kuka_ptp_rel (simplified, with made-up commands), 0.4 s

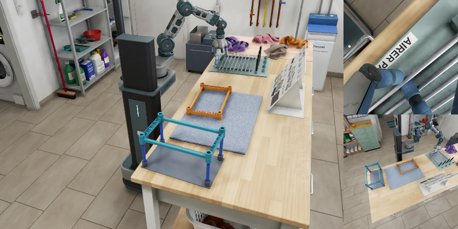R joints -1 54 25 100 0 56 31, 467 -316 915, 1 0 -100, 11 -99 0, 2, tips 0 -7 156, 118 0 144, 0 14 156, -118 0 143. Torso joints 572. Base. Camera -1591 -917 1812, 75 37 -55, 42 -91 -4

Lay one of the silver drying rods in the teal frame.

PTP_REL {A1 0.15, A2 -0.20, A3 -0.78, A4 -0.45, A5 -0.01, A6 1.24, A7 0.06}
GRIP(0.0)
SET_thumb({thumb_x 0.0, thumb_y -1.1, thumb_z 0.6})
SET_middle({middle_x 0.0, middle_y 1.5, middle_z 1.5})
